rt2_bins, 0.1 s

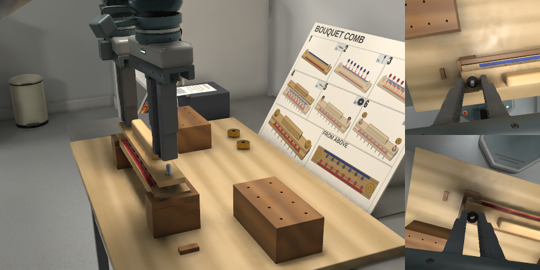R 473 -230 152, 0 0 -100, -12 99 0, 20. L 480 36 121, 0 0 -100, -2 -100 0, 32. Camera 273 -921 441, 33 88 -35, 93 -37 -3

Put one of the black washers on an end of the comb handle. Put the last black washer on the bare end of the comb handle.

0 128 128 125 128 128 128 255 128 128 128 128 128 128 191
